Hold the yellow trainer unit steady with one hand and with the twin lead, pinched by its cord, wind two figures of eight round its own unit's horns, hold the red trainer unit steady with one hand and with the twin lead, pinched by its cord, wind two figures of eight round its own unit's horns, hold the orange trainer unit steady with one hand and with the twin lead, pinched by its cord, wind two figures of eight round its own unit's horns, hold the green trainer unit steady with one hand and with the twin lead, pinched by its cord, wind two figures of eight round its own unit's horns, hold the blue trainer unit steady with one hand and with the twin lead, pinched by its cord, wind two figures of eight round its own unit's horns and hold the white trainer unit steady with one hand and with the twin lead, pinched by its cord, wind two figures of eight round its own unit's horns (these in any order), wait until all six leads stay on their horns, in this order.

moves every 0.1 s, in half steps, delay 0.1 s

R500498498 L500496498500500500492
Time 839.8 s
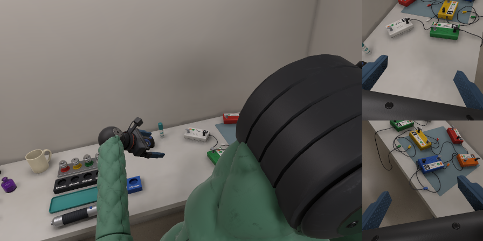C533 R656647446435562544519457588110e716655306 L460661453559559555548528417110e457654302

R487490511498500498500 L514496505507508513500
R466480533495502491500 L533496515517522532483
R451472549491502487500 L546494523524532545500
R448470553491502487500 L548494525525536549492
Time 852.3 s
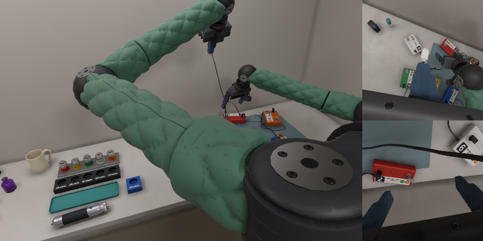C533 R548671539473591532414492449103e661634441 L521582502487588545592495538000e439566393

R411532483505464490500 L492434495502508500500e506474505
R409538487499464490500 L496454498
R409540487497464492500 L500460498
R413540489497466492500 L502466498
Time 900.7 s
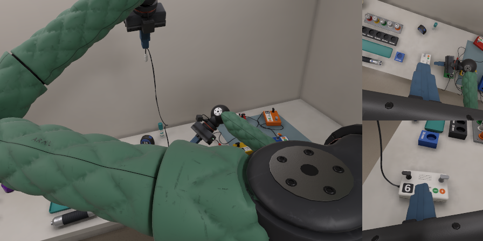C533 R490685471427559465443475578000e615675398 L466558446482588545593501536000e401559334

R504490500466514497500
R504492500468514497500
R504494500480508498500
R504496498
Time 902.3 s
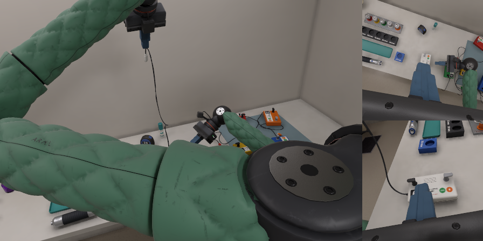C533 R491684472424550458452500588000e611675396 L466558446482588545593501536000e401559334

hold
hold
hold
R498502496500502498500 L504494504
R477534486505510490500 L493492533
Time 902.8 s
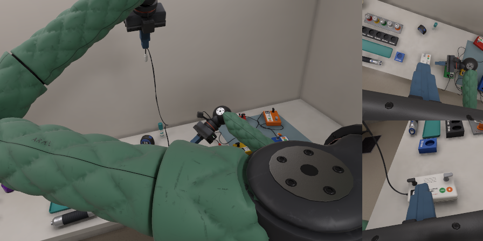C533 R491684472424550458452500588000e611675396 L466558446482588545593501536000e401559334

R454570477508518483500 L481490566
R452586475508520481500 L475490586
R464580480508516485500 L473490590500498502500
R483560490 L473488588e524494559
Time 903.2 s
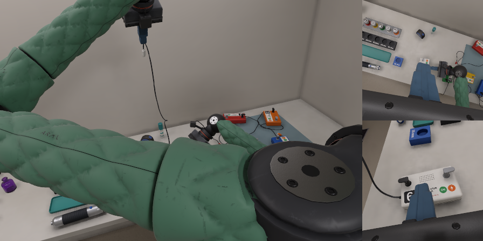C533 R483696468426559468461501592000e608677391 L462556458482588544593501536000e404559342

R496538496502504496500 L477486584
R504516498 L477486584
R504510496 L475488586
R502510496500500500500 L471490587
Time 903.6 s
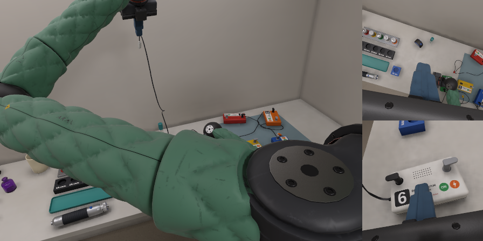C533 R480704467427563472465500594000e607678389 L457555475481588544593502537000e409557353

L471494587
L472512578502500502500
L471530567
L467544567e524512541
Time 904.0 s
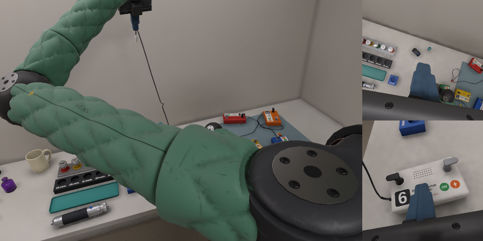C533 R480704467426562472465500594000e607678389 L450555495481588544593502537000e416556364

L464550577500498502500
L461554583
L463558585
L461556584
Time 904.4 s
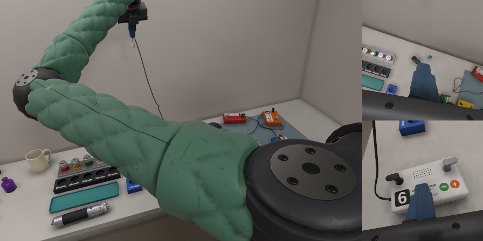C533 R480704467426562473465500594000e607677389 L443566511480588543593503538000e421559372

L462558579
L469572565500500502500
L479584544
L492596521
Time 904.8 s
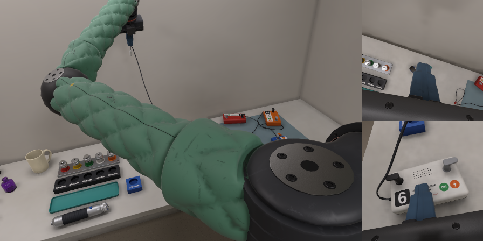C533 R480704467426562472465500594000e607677389 L435579528480588543593503538000e429563382

L498606504502500502500e509552511
L500608498e506548505
R502510496 L502606498500500502500
L506606499
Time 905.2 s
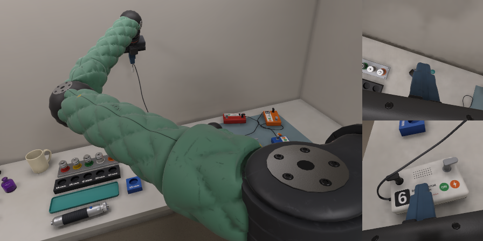C533 R480704467426562473465500594000e607678389 L433601531479588543592504538000e429572382

L506604499
L504588498
L502566498
L502534498
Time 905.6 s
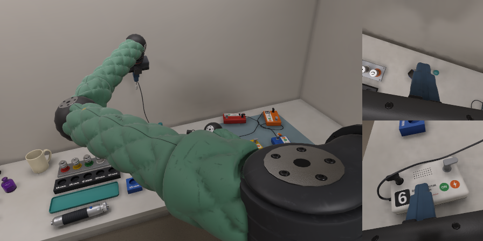C533 R480704467426562472465500594000e607678389 L433621531478588542592505538000e429582381

hold
hold
hold
hold
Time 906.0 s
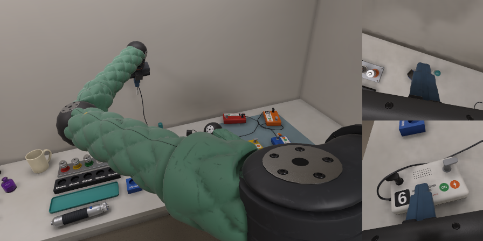C533 R480704467426562472465500594000e607678389 L433628531478588543592505538000e429585381

hold
hold
L506492501500498502500
R502514496 L517472508
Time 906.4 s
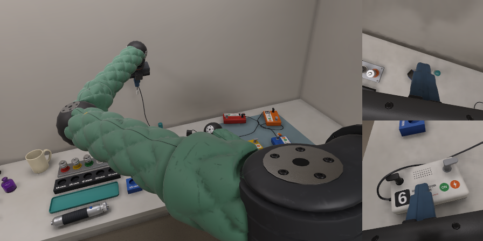C533 R480704467426562472465500594000e607678389 L433628531478588543592505538000e429585381

L534448518500500500500
R504516496 L548426527
L553416532
L555412532e549462553
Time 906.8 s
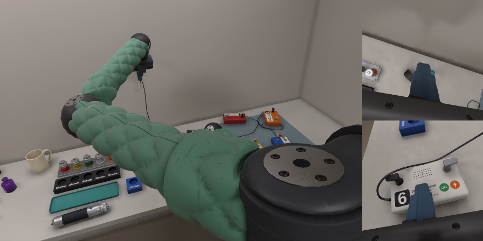C533 R480704467426562473465499594000e607678389 L438621533478588542592505538000e433581385

L555412532502500500500e549456553
L555410534
L555412534
L557410534500498500500
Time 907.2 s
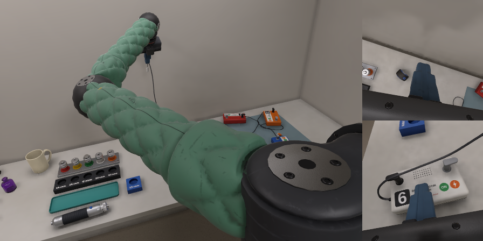C533 R480704467426561472465499594000e607678389 L450601541478587543592504538000e440571394

L555422532502498500500
L540480522
L523546510
L508592503
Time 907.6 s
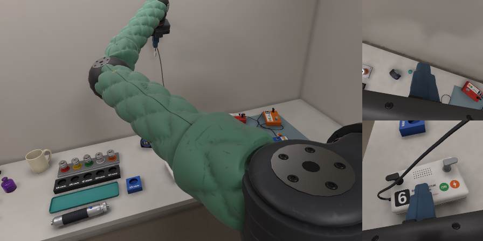C533 R480704467426561472465499594000e607678389 L461588548478587544592504539000e449565401

R500516496 L502602500502500500500e511550507
L502606498
L502602498
L506600499502500498500
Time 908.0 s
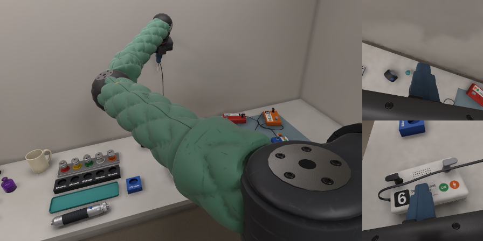C533 R480704467426561472465499594000e607678389 L461609549477587544592504539000e449574400

L504596498
R505516494 L502580498
L502562498
L504532496
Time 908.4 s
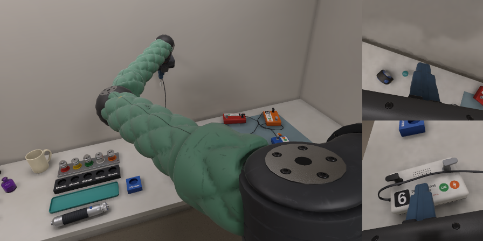C533 R480704467426561473465499594000e607678389 L461628549478587545592503539000e449585399

R504516496
L502494498
hold
hold
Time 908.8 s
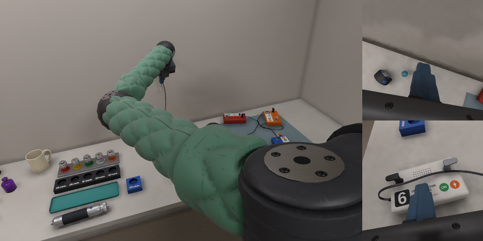C533 R480704467426561472465499594000e607678389 L461634549478587545592503539000e449587399

hold
hold
hold
L476494483
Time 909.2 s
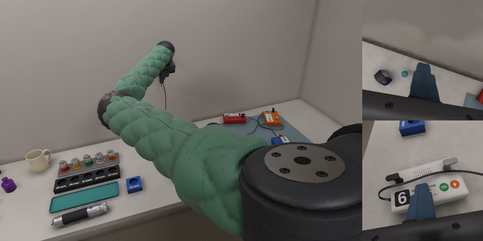C533 R480704467426561472465499594000e607678389 L461634549478587545592503539000e449587399

L447490466498500502500
L419488451e463496470
R503516494 L411488445498498500500e459496468
L405488442496498500500e460496462
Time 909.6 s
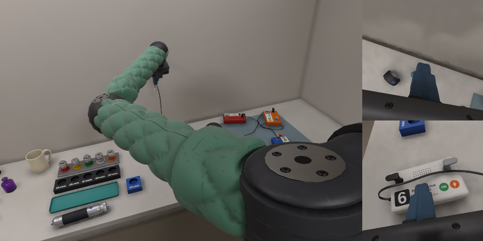C533 R480704467426561472465499594000e607678389 L452633543477587544592504539000e442587393

L413490443496500502500
L412492441
R504516496 L416500435498500502500
L415504431
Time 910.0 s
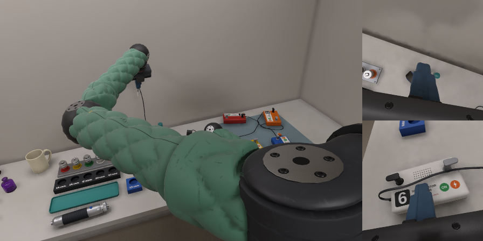C533 R480704467426561473465499594000e607678389 L432632531477588542592505540000e430586382

L417506429498500500500
L415506429498498500500
L417504429498498502500e467500450
L419506429498500502500e469498453
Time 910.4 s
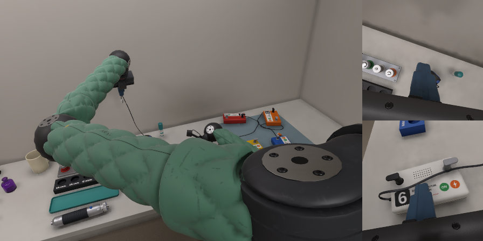C533 R480704467426561472465499594000e607678389 L415633519476588541592506540000e420587367

L419504431
L419504429496500500500
R502516496 L425496428
L438474421
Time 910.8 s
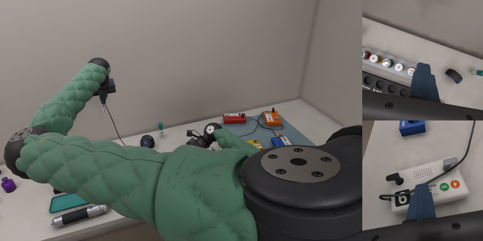C533 R480704467426561473465499594000e607678389 L395635503476588540591507540000e411586354

L456448419498498502500
L468432418
L470430419
L470432419496500500500
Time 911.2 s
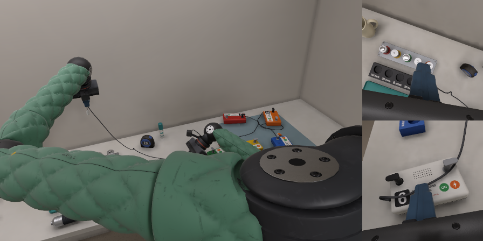C533 R480704467426561473465499594000e607678389 L385628489475589538591508541000e404582338

L472434423e483472450
L476444435
L481456450498500502500
L493478473
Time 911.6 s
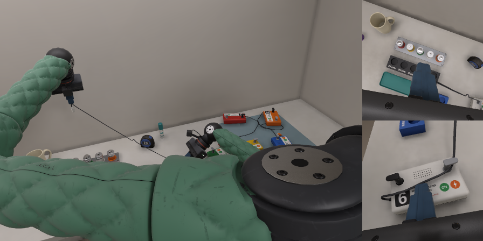C533 R480704467426561472465499594000e607677389 L377613470474589537591509541000e399576324

hold
R504516498 L502496500
L502496500
hold
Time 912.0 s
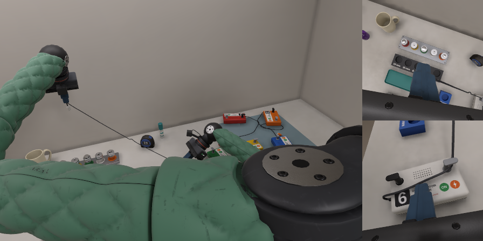C533 R480704467426561472465499594000e607677389 L375611467474590536591510540000e398575321

R503516494
hold
hold
L506492497
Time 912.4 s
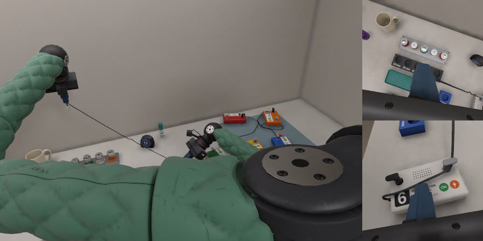C533 R480704467426561472465499594000e607677389 L375611467474590536591510540000e398575321

L529478493
L556460488
L576446484
L588438481
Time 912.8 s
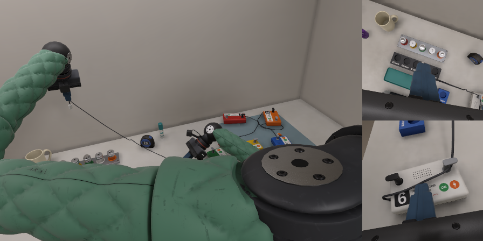C533 R480704467426561472465499594000e607677389 L381607466474589536591510540000e398574320

L594434482498502498500
L596436482
L596434482e502482516
L594436482498500500500e504482522
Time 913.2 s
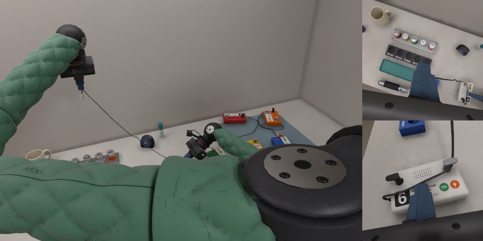C533 R480704467426561473465499594000e607677389 L399595462475590536591510540000e398571320

L592436481e504484522
L596436482498502500500e505484529
L601444480
L605458479
